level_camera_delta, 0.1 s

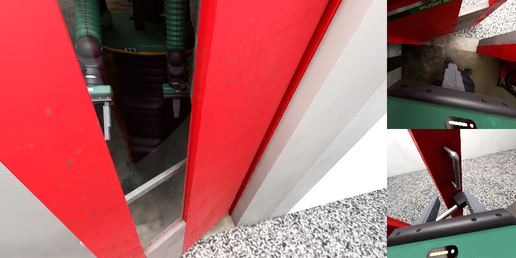R -245 427 379, 16 60 -79, -97 -4 -23, 60. L -32 603 705, 3 99 -12, -98 0 -18, 0. Base. Camera 1691, 6 70 71, 100 -8 0

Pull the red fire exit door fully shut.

R497516443482503493500 L501534518498496499500 B500500500
